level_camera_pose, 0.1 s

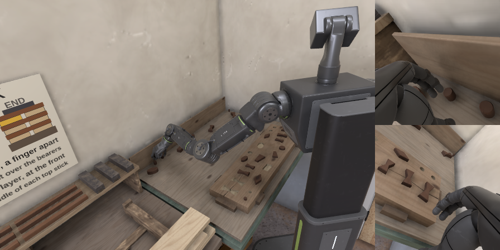R 647 684 1110, -2 100 4, -57 -5 82, 50, tips 13 8 104, 20 70 105, 5 71 106, -9 34 56, -18 33 50. L -250 765 1068, -7 98 21, 93 0 36, 39, tips 13 -13 104, 20 -65 105, 6 -65 105, -8 -34 56, -18 -33 50. Base. Camera 837, -5 47 88, 99 11 0
R662671528498600504443495582050t500500500i500500500m500500500r500500500l500500500 L438691517493598521593500536039t500500500i500500500m500500500r500500500l500500500 B500500500

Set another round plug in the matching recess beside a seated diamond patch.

R662671528497600504443495582050 L430693517489597521588500547040l500500499
